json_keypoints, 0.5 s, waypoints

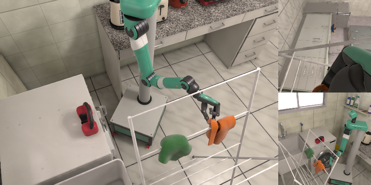R 358 595 1120, 77 39 -50, -36 92 15, 0, tips 29 39 153, 26 61 154, 9 56 79. Camera 1067 404 2288, -52 -20 -83, -37 93 0
{"arm": {"points": [265.1, 547.9, 1180.4, 361.4, 585.5, 1118.7, 354.1, 603.9, 1121.7], "thumb": [29.3, 38.8, 153.3], "index": [25.7, 60.5, 153.9], "middle": [8.6, 55.7, 79.0]}}

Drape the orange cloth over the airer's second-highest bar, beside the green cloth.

{"arm": {"points": [268.9, 552.2, 1166.5, 365.3, 589.7, 1104.7, 358.0, 608.1, 1107.8], "thumb": [25.6, 71.5, 140.9], "index": [31.8, 29.8, 137.7], "middle": [8.6, 55.7, 78.9]}}
